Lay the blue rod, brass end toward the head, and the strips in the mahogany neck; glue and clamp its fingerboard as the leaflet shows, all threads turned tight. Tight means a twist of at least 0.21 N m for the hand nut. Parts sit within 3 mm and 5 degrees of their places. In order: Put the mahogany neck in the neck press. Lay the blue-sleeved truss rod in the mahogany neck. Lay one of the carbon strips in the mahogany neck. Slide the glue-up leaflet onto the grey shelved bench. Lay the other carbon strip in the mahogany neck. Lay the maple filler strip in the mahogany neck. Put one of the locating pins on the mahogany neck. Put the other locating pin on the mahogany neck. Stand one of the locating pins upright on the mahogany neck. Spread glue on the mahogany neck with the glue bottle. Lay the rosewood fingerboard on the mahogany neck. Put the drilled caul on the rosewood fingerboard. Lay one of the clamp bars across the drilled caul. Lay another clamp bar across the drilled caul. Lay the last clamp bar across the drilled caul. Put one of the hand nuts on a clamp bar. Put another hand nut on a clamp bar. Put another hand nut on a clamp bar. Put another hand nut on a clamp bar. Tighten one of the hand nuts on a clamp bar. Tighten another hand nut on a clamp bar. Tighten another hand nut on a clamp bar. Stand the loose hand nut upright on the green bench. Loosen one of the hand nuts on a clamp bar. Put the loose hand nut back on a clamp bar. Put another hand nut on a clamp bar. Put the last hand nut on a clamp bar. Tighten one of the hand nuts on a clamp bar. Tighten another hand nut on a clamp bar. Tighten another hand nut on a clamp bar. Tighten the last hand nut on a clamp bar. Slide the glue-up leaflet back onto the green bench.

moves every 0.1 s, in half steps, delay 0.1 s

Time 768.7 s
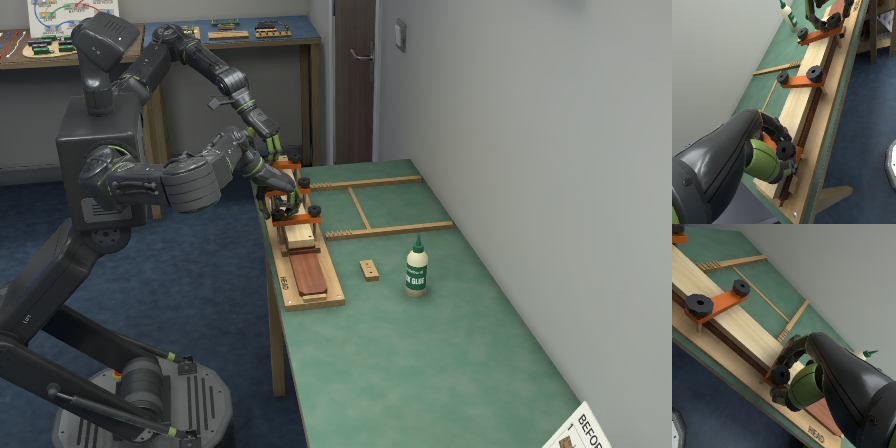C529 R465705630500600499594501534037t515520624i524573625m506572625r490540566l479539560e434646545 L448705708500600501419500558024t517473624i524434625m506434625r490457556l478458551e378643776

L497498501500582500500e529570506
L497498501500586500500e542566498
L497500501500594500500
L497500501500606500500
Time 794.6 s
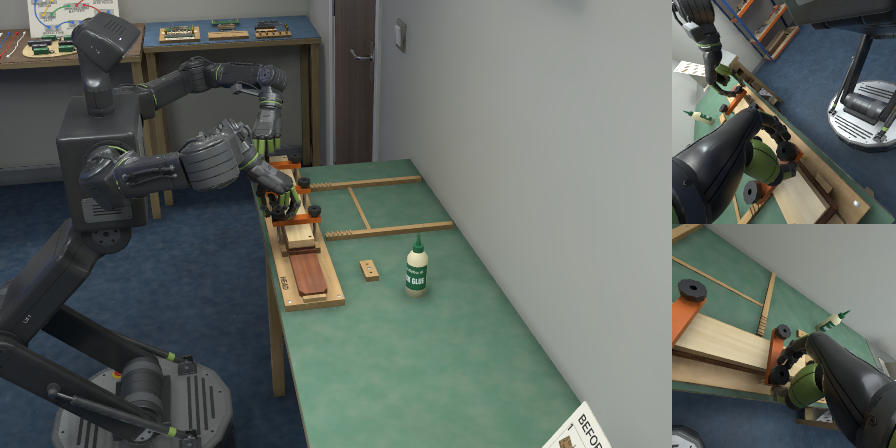C529 R465705629500600498600500490033t514523624i524571626m506571625r490540565l478539557e441641557 L448705708500600500514500599034t516478624i524429625m507429625r490460566l479461559e395667773

Rl500500502
Rr500500501
Rt500505500i500493499m500494500l501500501 Lt499495500i500506500m500506500
Rt500511500i500488499m500489500 Lt499489500i500512500m500511500
Rt500508500i500494500m500492500 Lt500489500
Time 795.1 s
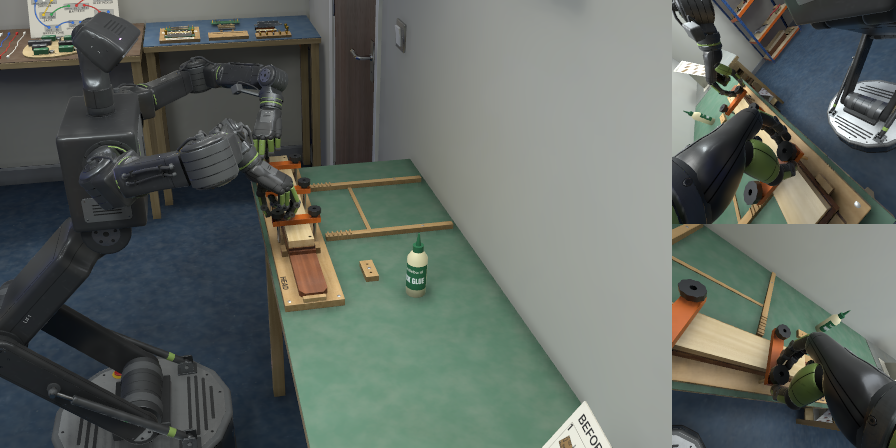C529 R465705629500600498600500490028t515524624i524568625m506568625r491540566l479539560e440640557 L448705708500600500514500599029t515476624i524432626m507432625r490460566l479461559e395667773

Rt501507498i499498499m500500499r500500499l500500499 Lt501494499i500501499m499501499
Rt502518494i498493497m500496496r500500497l500500497 Lt502482494i498504497m499506496r500500498l501499498
Rt502520493i498491497m500495496 Lt503472489i498510495m499511493r500500497
R500498500500502500500t502518494r500500497l501500497 L498498499500502500500t503472489i498512496r500500497l501500497
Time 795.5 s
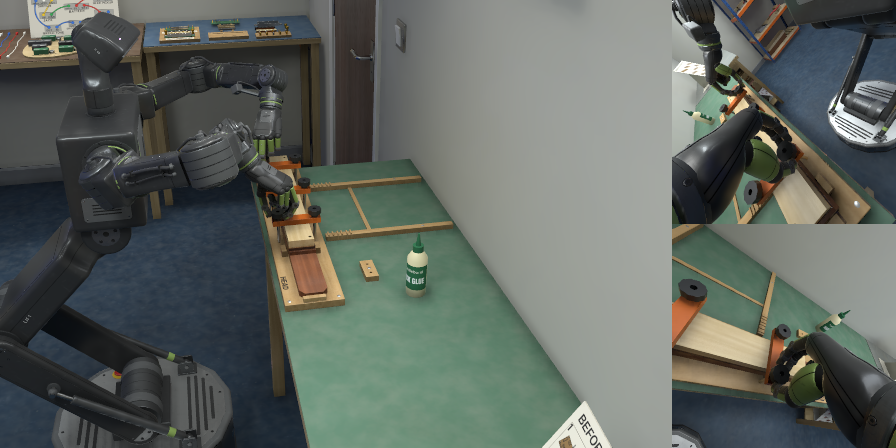C529 R464705629500600498600500490024t515527624i524567625m506565624r491540564l479540558e440640557 L448705708500600500514500599025t515473624i523434625m506434625r490460565l479461558e395667773

R501498498500516500500t502520493i498490497m500493497r500500497 L498496499500516500500t502471490i498515496m500515495r500500497l500500497
R501496498501532498500t502523492i498488496m499492497l500501498 L497496498500532500500t502472490m500515495r500500497
R501496498501540498500t503526491i498487496m499491496r499500497l500500498 L497496498500540500500r500500497l500500498
R499496497500542500500t505526491l500500498 L498498499500542500500r500500497l501499498
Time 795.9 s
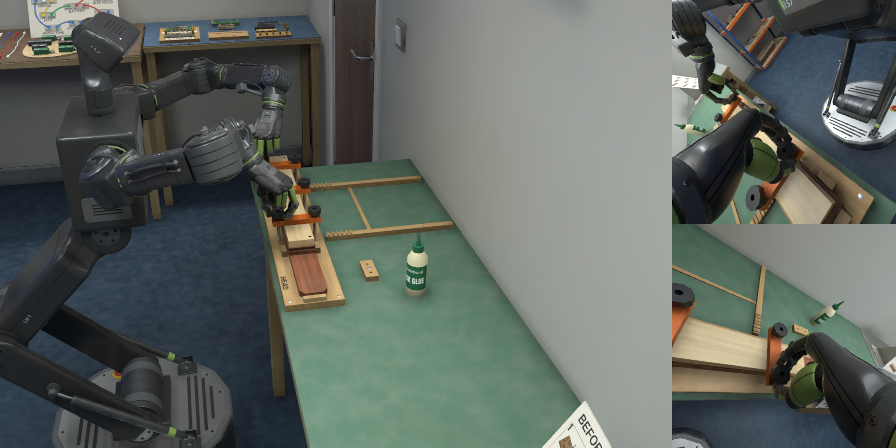C529 R465705630500600499597500475024t512527623i524566625m506565624r491540561l479540555e442639560 L449705708500600500529500596023t518473624i523434625m506435625r490460561l479460555e398668772

R498496496500542500500t508526491r500500497l500501498 L496498500500540500500
R498496496500542500500l500501498e511488538 L496498500500540500500t496472489m500513494r500499498l500499498
R499496497500542500500 L496498500500542500500
R500496500498538499500t510525491m500494498r500501499l500501498 L497498501500540500500
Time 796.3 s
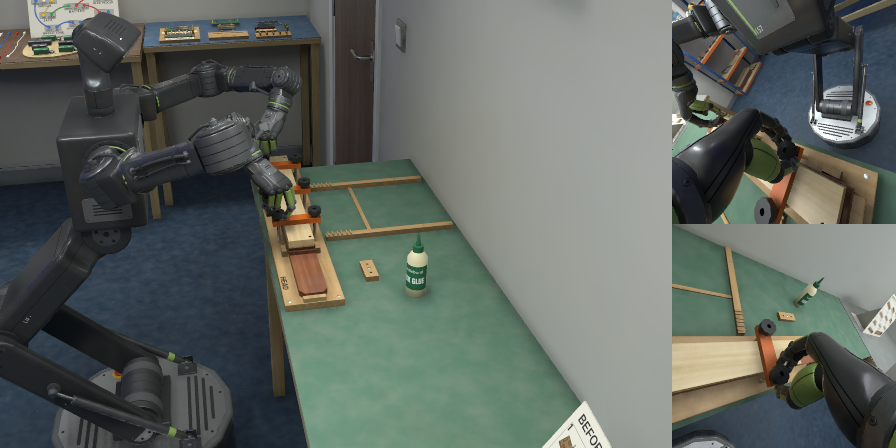C529 R464705629499600499585500448021t510528623i524566625m505563623r490540558l479541552e445638568 L449705708500600499556501583023t520473624i523434626m506436625r490460558l479459553e404669767

R500496500498524499500 L497498501502526501500t494471489i499515495m500512495r500499499l500499499
Rt513525491i498487496
Rt514525491m500494498r499501499
Lt493471489r499499499
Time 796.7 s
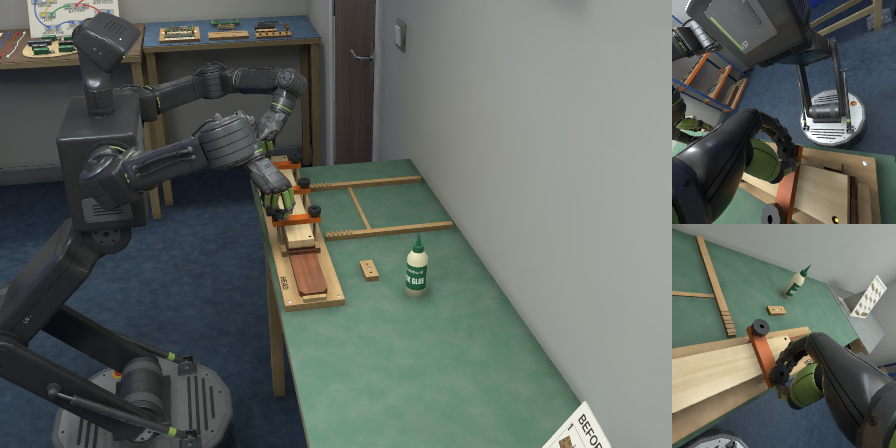C529 R464705629500600498577499437020t508529623i525565625m506563623r490541557l478542551e447637572 L449705708500600499567501574023t520473624i523434625m506435625r490459557l478458552e408669764

hold
Rt515525491r500502499
hold
Rt516525491i496486495 Lt493471489r500499499
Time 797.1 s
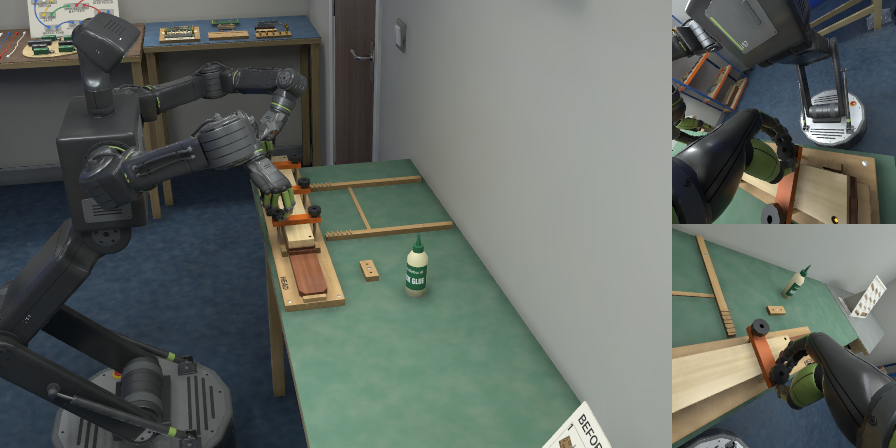C529 R464705629500600498577499437021t509529623i525565625m506563623r490542556l478542551e447637572 L449705708500600499567501574023t518473624i524434625m506435625r490458556l478458551e408669764

hold
Rt517526490
L498496499501504498500
L498496499501520498500
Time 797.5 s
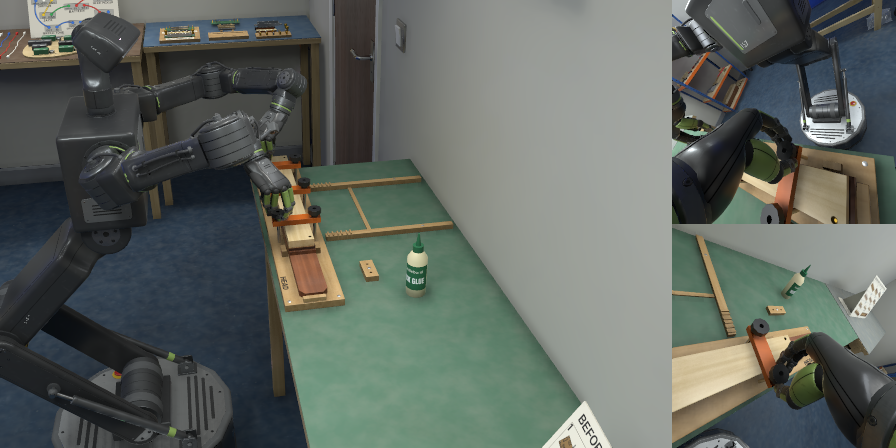C529 R464705629500600498577499437021t511528623i524566625m506563623r490543556l478542551e447637572 L448705708500600499567501574023t517473624i524435625m506435625r490457556l478458551e408669764

L498498499500538500500e524494477
L498498499500546500500e525488476
L498498499500546500500e522478476
L498498499500530500500t493471489i498514496
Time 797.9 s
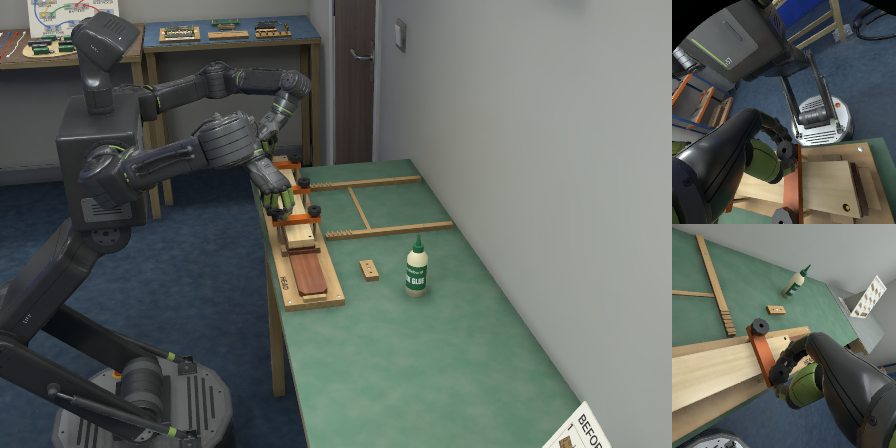C529 R464705629499600498577499437021t512528623i524566625m506562623r490543556l478542551e447637572 L449705708500600499584500554024t517473624i524435625m506435625r490457556l478458551e412668761

Rt516526490m500496499
R503496502501504498500
hold
hold
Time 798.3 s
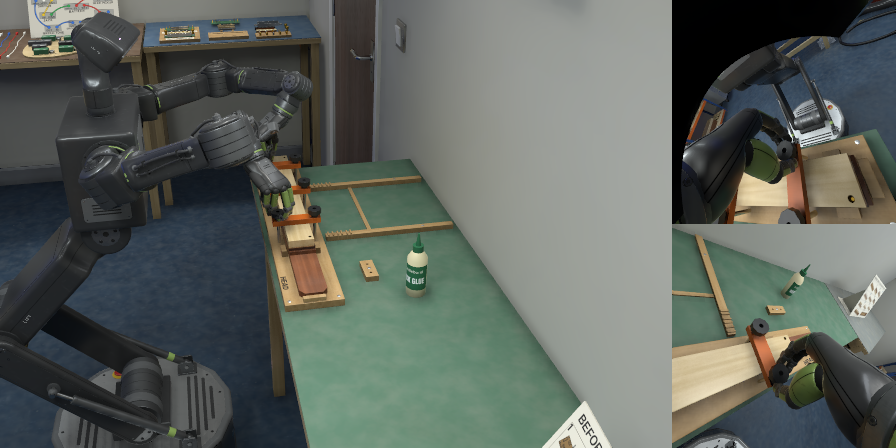C529 R464705629500600498577499436022t513528623i523567625m506563624r490543556l478542551e447637573 L448705708500600499588500547024t516473624i523435626m506435625r490457556l478458551e413666759

L499498497500516500500e509486489
L499498497500528500500e513470482
L498496499500534500500e515472481
L498498499500532500500e511474483
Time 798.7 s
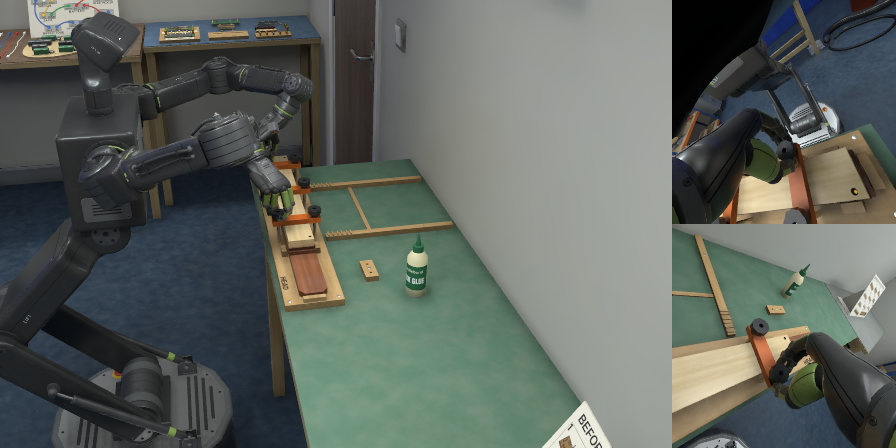C529 R464705629500600498577499436022t513528623i523567625m506563624r490543556l478542551e447637573 L449705708500600499593500536024t516473624i523434626m506435625r490457556l478458551e415663757

L499498497500520500500
Lt492471488
L498498496500504500500
hold
hold
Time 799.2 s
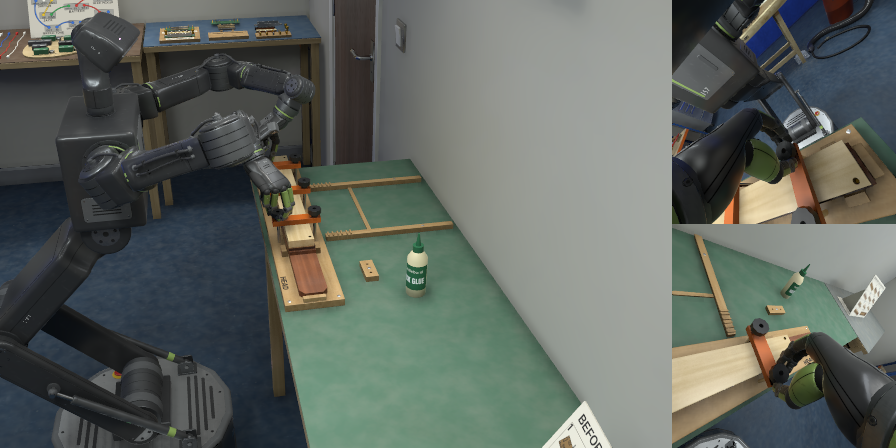C529 R464705629500600498577499436022t514528623i523567625m505563624r490543556l478542551e447637573 L448706708499600499597501525023t517473624i524436625m506435625r490457556l478458551e416659755

Rt511520494i498488496m500497499 Lt497479493i499509497m500510496
Rt504507499i499496499m500499500 Lt497492498i500503499m500504499
Rt500499500i500501500m500501500 Lt500501500i500499500m500499500
Rt501497500i500503500m500503500 Lt499503500i499497500m500497500
Rt502496499i500506500m500505500 L499498497t498504500i499495500m500495500
R500498500t503495500i500506500m500508501r500498504l500498504 Lt497506500i500492500m500492500r500500503l500501502
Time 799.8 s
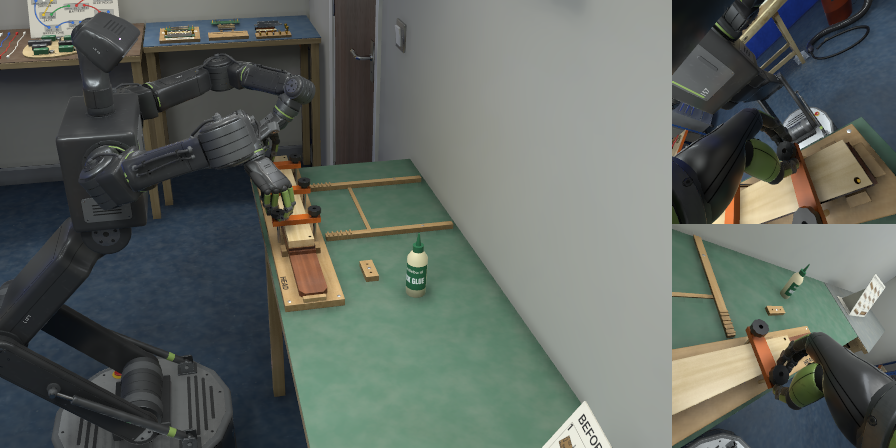C529 R464705629500600498577499436026t512525624i523568625m505564624r490543556l478542551e447637573 L448705708499600499597501524028t518476624i524433626m506433625r490457556l478458551e416659755

Rt503496500i500503500m501507501r500499504l500499503 Lt497504500i500494500m500495500r500501504l501502505
Rt502498501r500498507l501498505 Lt499501500i500498500m500498500r500502507l500501504
Rt501500501r500499504 Lr500501504
Rr500500503l500500502 Lt500499500r500499503l500500502
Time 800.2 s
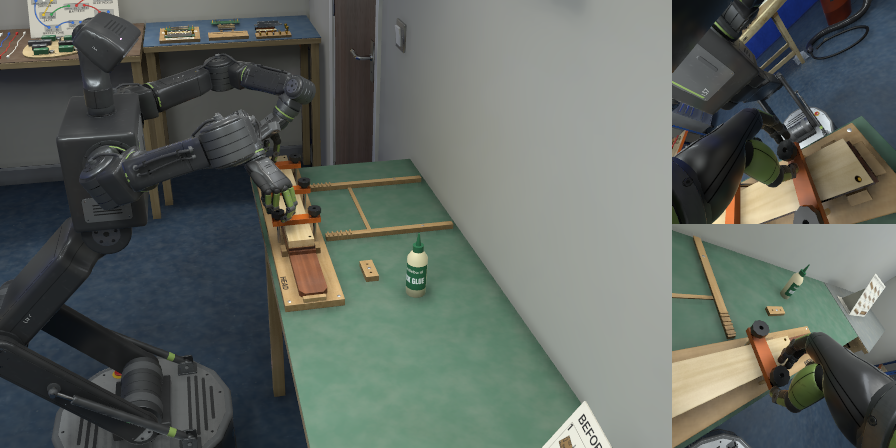C529 R465705629500600498576499435038t515520624i523573625m506572625r490541560l478540554e447637573 L449705708499600499597501524039t515480624i523426626m506427625r490459561l478460555e416659755

Rt500501500r500500502l500500502 Lr500500502
Rr500500502l500499502 Lr500500502l500500502
Rr500500502l501499503 Ll500500502
R498496499r500500502 L498496499r500500502
R498488499e494488498 L498488499r500501501
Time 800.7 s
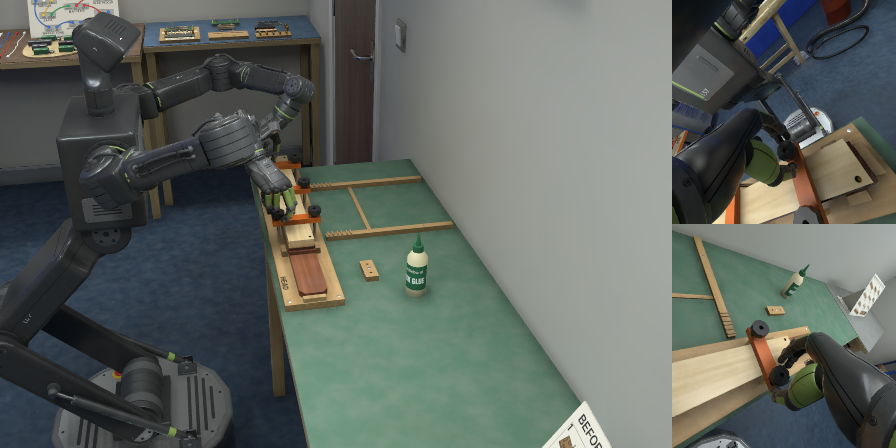C529 R465705629500600498576499435037t515521624i523573625m506573625r490541565l479539559e447637573 L449705708500600499597501524038t515479624i523427626m506427625r490459565l478460558e416659755

R498474499e486472500 L498474499r500501501l501501501e498476496
R497452501e478458498 L497452498e497456493
R497432498t500493500i500507500m500507500e470454491 L494432501t500506500i500494500m500494500e494456494
R493420481500498500500t500489500i500511500m500512500e454446476 L487422513500496500500t500511500i500489500m500489500e485460505
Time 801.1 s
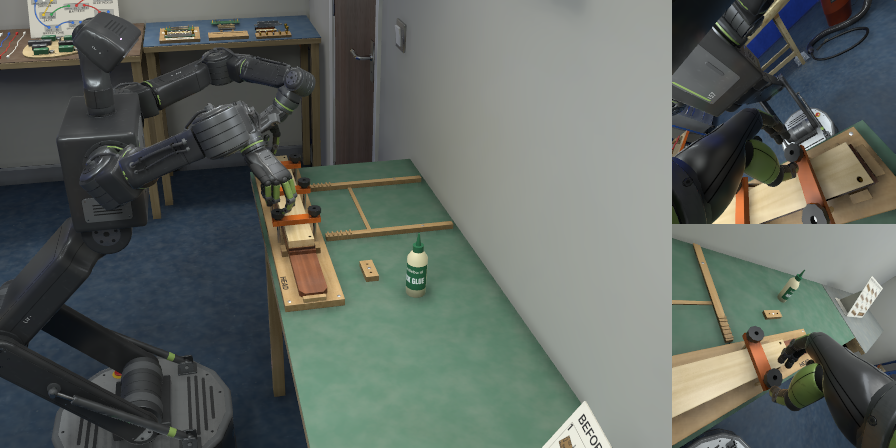C529 R465698629500600499576499436038t515520624i523573625m506573625r490541566l479539560e444632572 L448698708500600499597501524038t515480624i523427626m506427625r490460566l479461560e416654754

R488422459e447458452 L474422531500492500500e467452519
R480446426500494500500e445490418 L453446560500486500500e440464547
R476476400500492500500e445524389 L436476583500480500500e420492570
R474494387500492500500e438548381 L431492591500476500500t500501500e408508574
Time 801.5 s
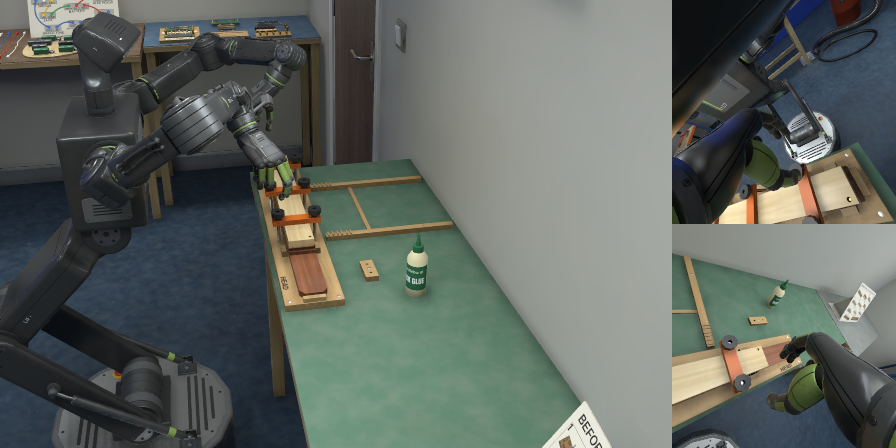C529 R462685617500600499578499438059t515510624i523584625m506584625r490541566l479539560e433624562 L441685717500600499595500531059t515490624i523417626m506416625r490460566l479461560e408645759

R475498390499492502500e432562386 L433498590500474500500e405508565
R477502405499492502500e437564408 L441500579500476500500e415506548
R480504426498494499500 L454504561501482503500e434506534
R490512456 L473512535501490503500e463504517
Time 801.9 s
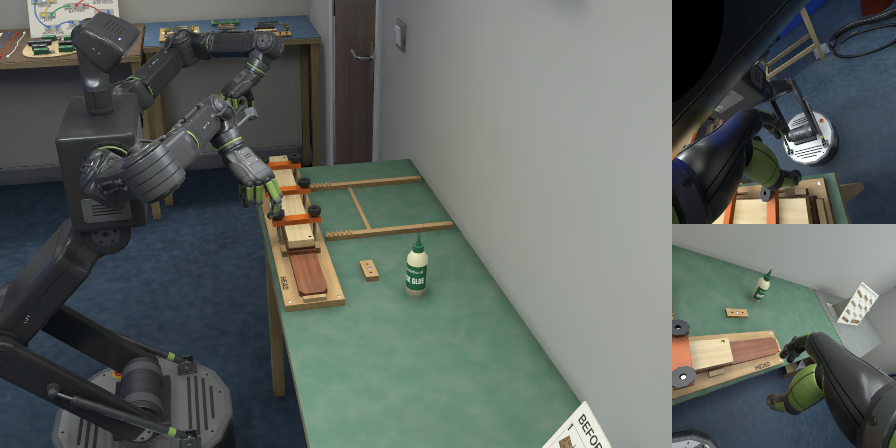C529 R457685595499600499582500443059t515510624i523584625m506584625r490541566l479539560e419636537 L428685735501600499588500548060t515491624i523416626m506416625r490460566l479461560e388647774

R496516483 L489516514
R499512497499500502500 L500512504
hold
hold
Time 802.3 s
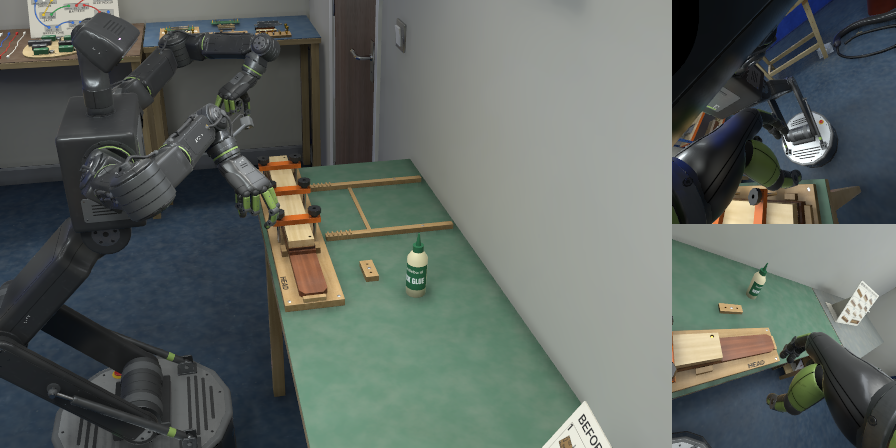C529 R456688591499600499582500443059t515510624i523584625m506584625r490541566l479539560e415642532 L426688738500600499586501550060t515491624i523416626m506416625r490460566l479461560e382648776

hold
hold
Rt500497501i500504501m500501501r500499501
Rt500491501i499511502m499507501r500497512l500499504
Rt500484500i498514501m499514501r498509538l500501526
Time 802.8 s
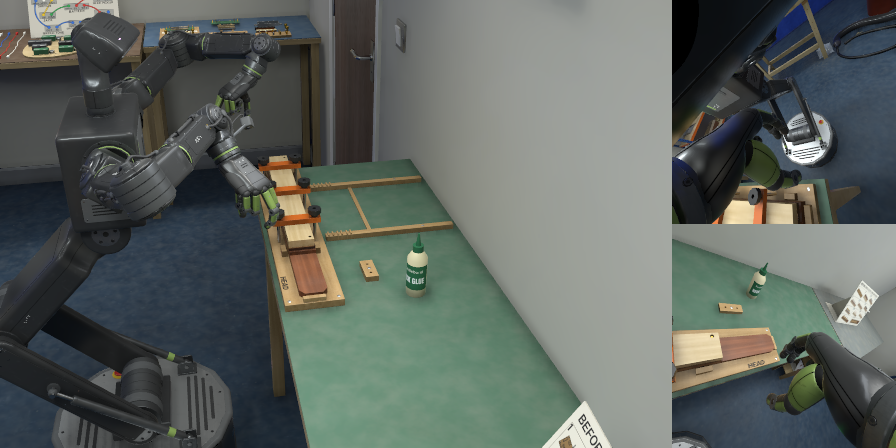C529 R456687591499600499582500443061t515509624i523585625m506585625r490541566l479539560e415642532 L426688738500600499586501550060t515491624i523416626m506416625r490460566l479461560e383648776

Rt500482498i498516498m498518500r496541553l497524546
Rm498515500r496568539l492559538
Rm499508499r499556515l491563515
Rr502524501l496540496
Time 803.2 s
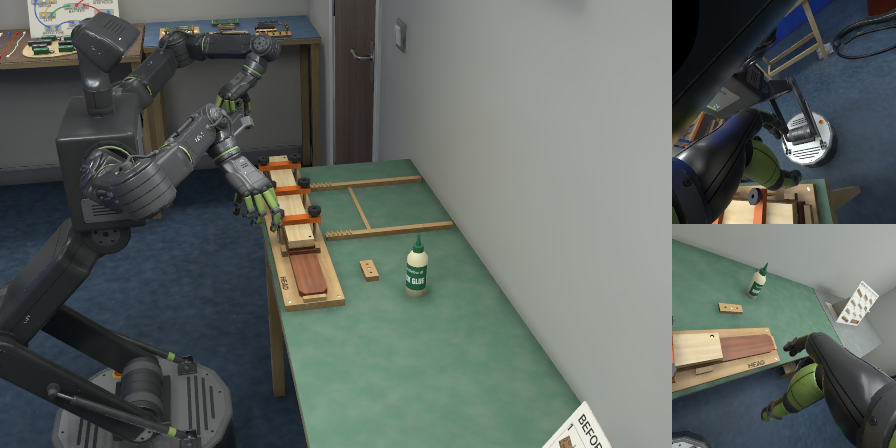C529 R456687591499600499582500443096t515490624i521604625m504604626r486577622l476563607e415642532 L426688738500600499586501550060t515491624i523416626m506416625r490460566l479461560e383648776

Rr501508498
Rl501504498
B500499500
B501495500
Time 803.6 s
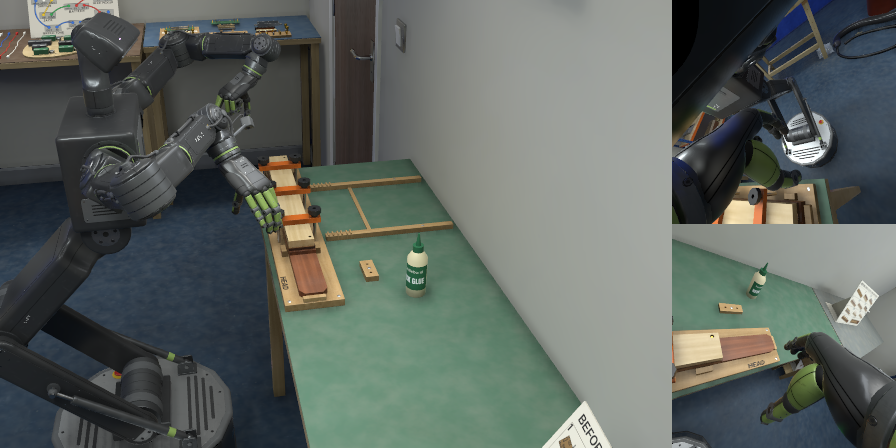C529 R456687591499600499582500443096t515488623i521605624m504606625r487606622l472603603e415642532 L426688738500600499586501550060t515491624i523416626m506416625r490460566l479461560e383648776

B502489500
B502482500
L500496493 B503475500
B505467500
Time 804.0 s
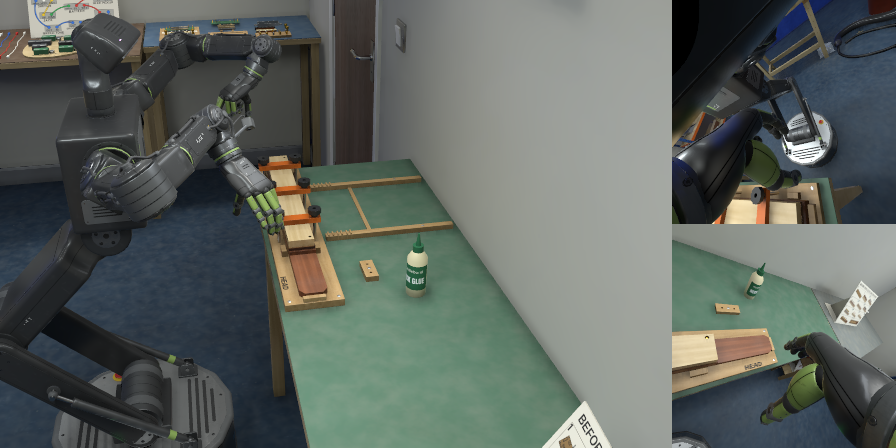C529 R458687588499600498582500443096t515488623i521605624m504606625r487607621l472604602e417642528 L427688735500600498586501550060t515491624i523416626m506416625r490460566l479461560e384648772

B506461500
B506456500
B507451500
B508446500
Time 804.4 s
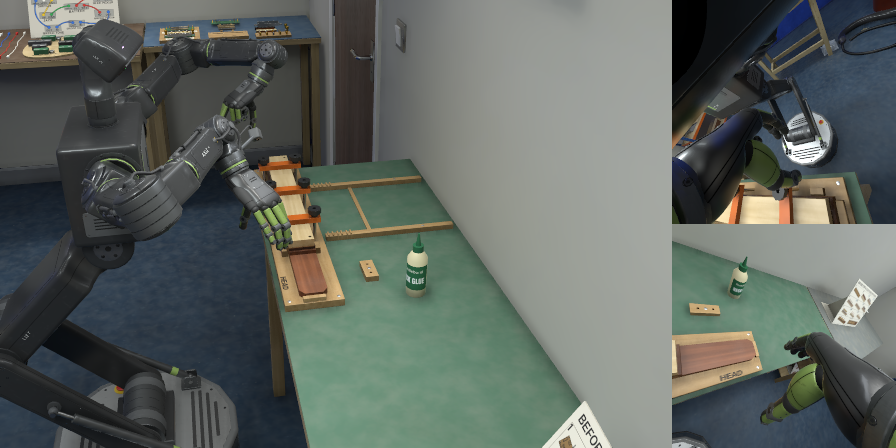C529 R463687572499600499582500443096t515488623i521605624m504606625r487607621l472604602e422642512 L432688719500600499586501550060t515491624i523416626m506416625r490460566l479461560e390648757

B508442500
B508439500
B509436500
B509433500
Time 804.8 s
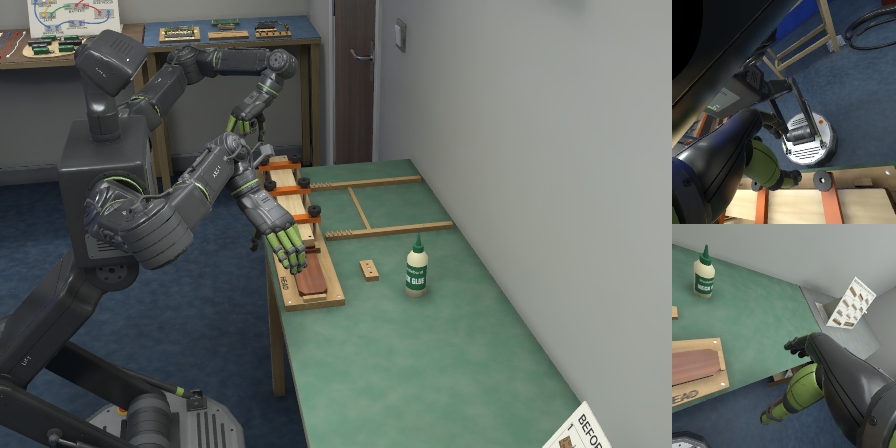C529 R472687549499600499582500443096t515488623i521605624m504606625r487607621l472604602e431642489 L441688695500600499586501550060t515491624i523416626m506416625r490460566l479461560e398648733

B509432500
B510432501
B510433501
B509434500
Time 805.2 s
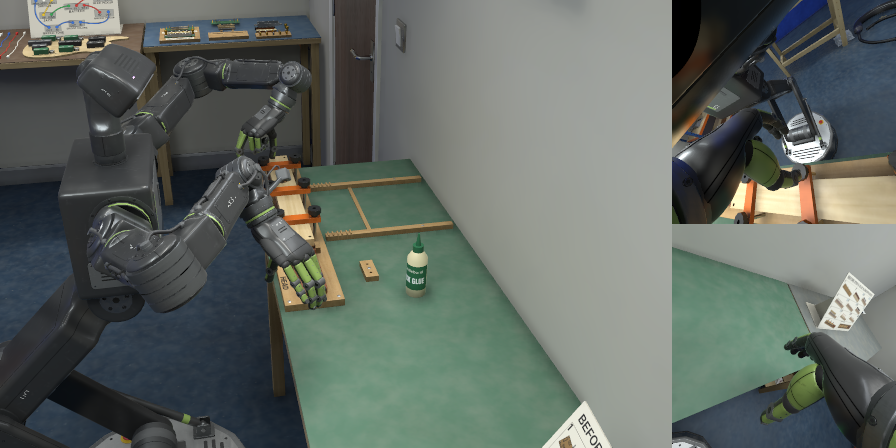C529 R482687521499600499582500443096t515488623i521605624m504606625r487607621l472604602e441642461 L451688667500600499586501550060t515491624i523416626m506416625r490460566l479461560e408648705

B509435500
B509438500
B508441500
B507445500
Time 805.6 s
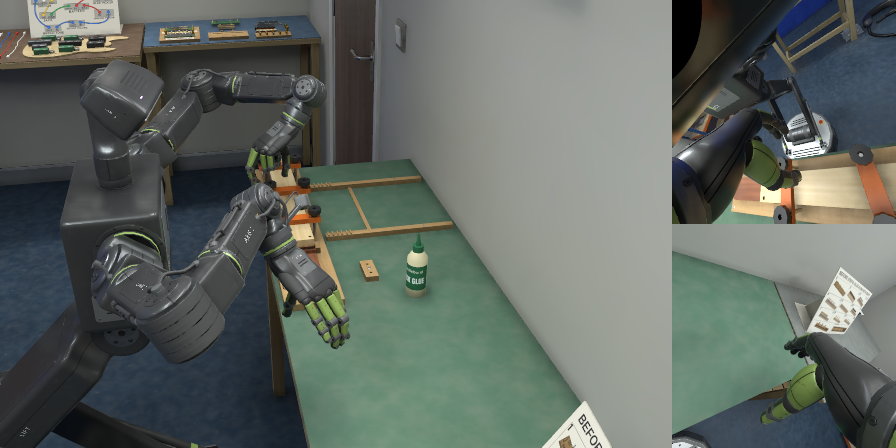C529 R492688494499600499582500443096t515488623i521605624m504606625r487607621l472604602e451642435 L460688641500600499586501550060t515491624i523416626m506416625r490460566l479461560e417648679

B507450500
B507455500
B506460500
B504467500
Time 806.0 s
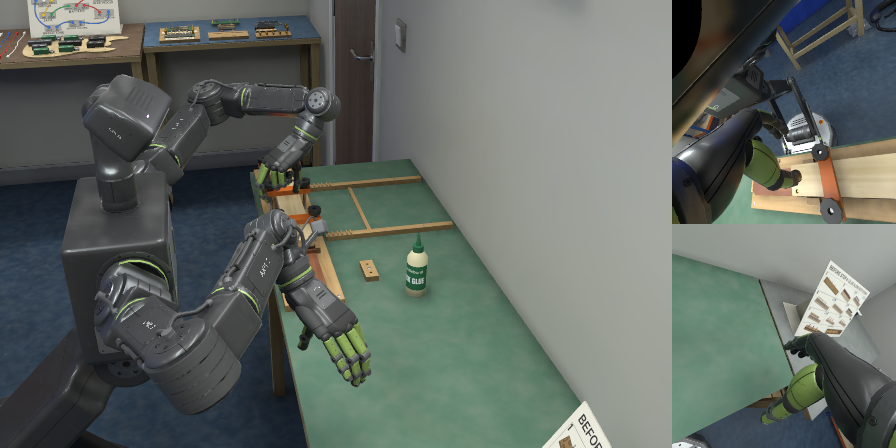C529 R499688473499600499582500443096t515488623i521605624m504606625r487607621l472604602e458642414 L468688619500600499586501550060t515491624i523416626m506416625r490460566l479461560e425648658

B503473500
B503480500
B502487500
B501494500
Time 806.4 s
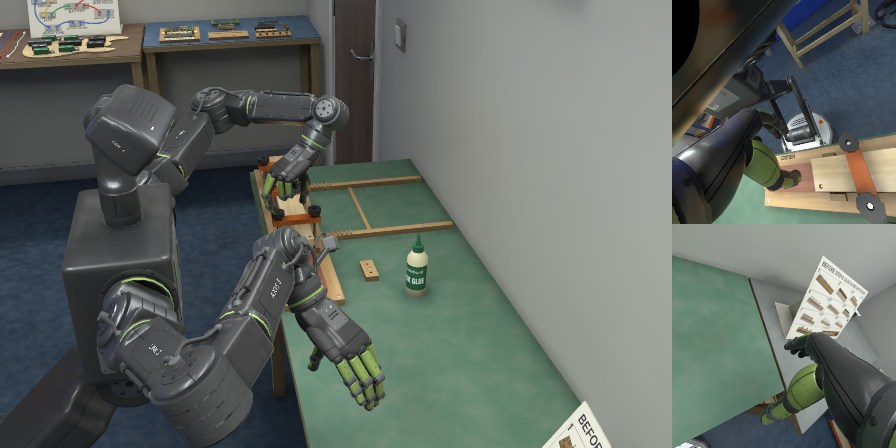C529 R503688461499600499583500444096t515488623i521605624m504606625r487607621l472604602e462642402 L472688608500600499586501550060t515491624i523416626m506416625r490460566l479461560e429648646

hold
hold
hold
hold
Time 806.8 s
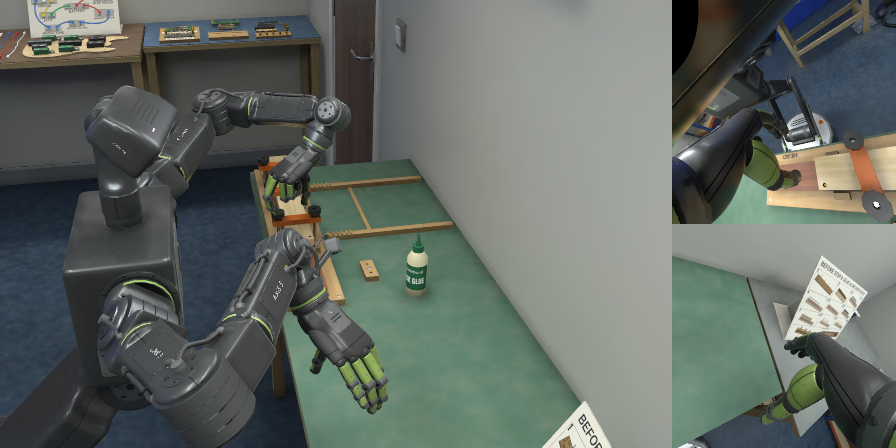C529 R504687460499600499583500444096t515488623i521605624m504606625r487607621l472604602e463642401 L473688607500600499586501550060t515491624i523416626m506416625r490460566l479461560e429648644

hold
hold
hold
R499488497t500510501i500493501m500494500r500493500l500496502
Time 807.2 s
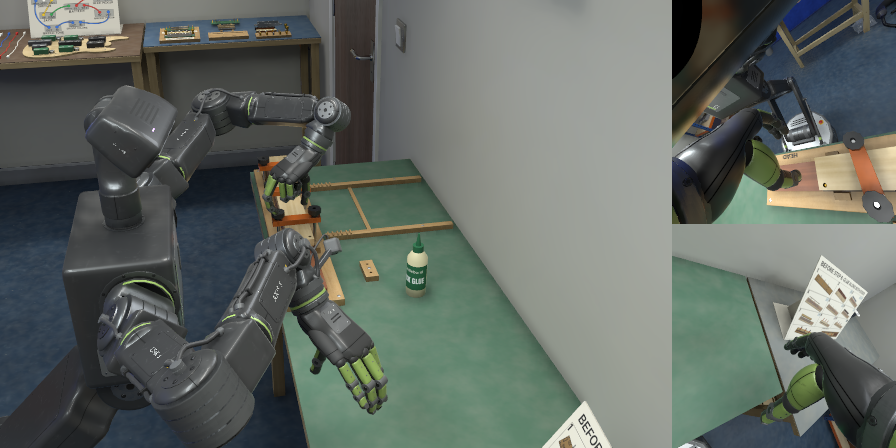C529 R504687460499600499582500443096t515488623i521605624m504606625r487607621l472604602e463642401 L473688607500600499586501550060t515491624i523416626m506416625r490460566l479461560e430648644

R503478492499498497500t500516501i500484501m500488500r500487500l501491504
R514470474497490493500t500515501m500488500r500488500
R527468451498482489500t500512500i500489500m500488500r500488500l500496502
R542462430498474485500t500513500i500488500m500488500r500487500l500488503
